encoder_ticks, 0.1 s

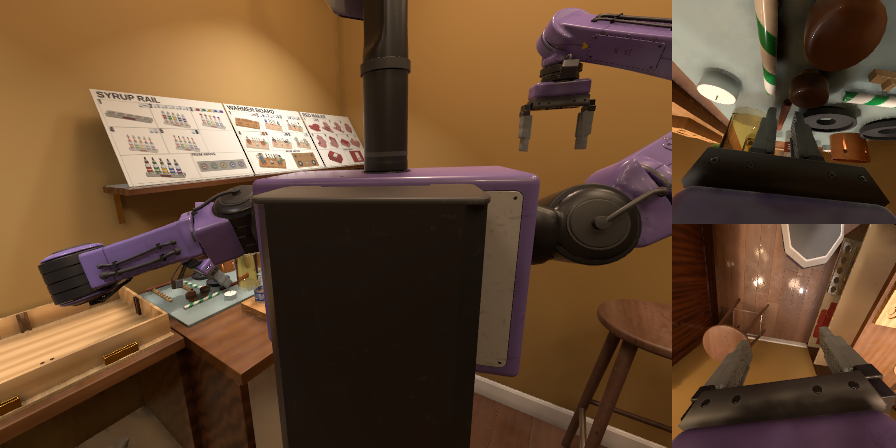R joints 163 60 56 101 13 -153 103, 378 -313 425, 0 0 -100, 0 100 0, 94. L joints 115 123 58 104 -61 -65 -31, 381 564 35, 56 -25 -79, 40 92 0, 23. Torso joints 756. Base. Camera -384 -52 428, 93 28 -23, 28 -96 -4
3905,2726,2682,3199,2200,312,3223,94,3362,3452,2706,3226,1359,1309,1693,23,756,0,0,2048

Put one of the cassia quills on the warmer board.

3906,2727,2681,3199,2200,312,3223,94,3367,3447,2689,3220,1352,1326,1685,23,756,0,0,2048
